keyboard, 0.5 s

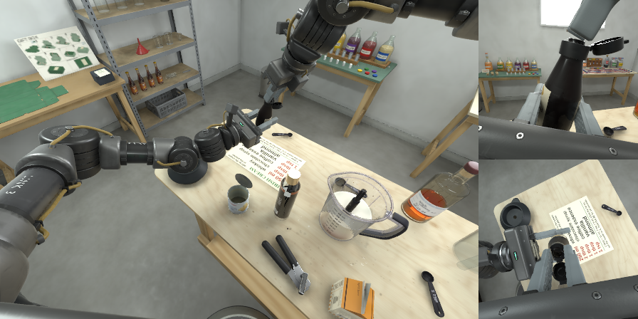R 89 305 498, -26 89 37, 81 -1 59, 18. L 90 392 524, 81 -2 59, 59 19 -79, 40. Base. Head 5 49. Camera 692, 0 75 66, 100 0 0

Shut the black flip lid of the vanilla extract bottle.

R> x7 L> x7
